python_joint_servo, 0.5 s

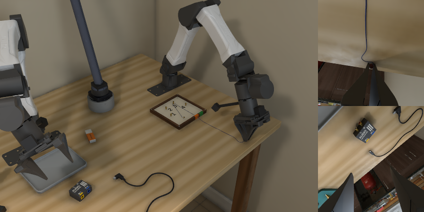R joints -24 -21 126 44 66 5, 324 -335 129, 59 19 -78, 24 89 40, 75. L joints 6 24 102 27 91 5, 492 251 14, 46 -4 -89, 2 100 -3, 9. Camera 1001 -579 792, -62 54 -57, 66 76 0
right.servo_j([-0.414, -0.373, 2.201, 0.773, 1.147, 0.088])
right.gripper.move(0.075)
left.servo_j([0.108, 0.422, 1.774, 0.471, 1.583, 0.093])
left.gripper.move(0.009)

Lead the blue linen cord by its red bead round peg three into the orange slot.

left.servo_j([0.112, 0.421, 1.772, 0.472, 1.554, 0.099])
left.gripper.move(0.028)
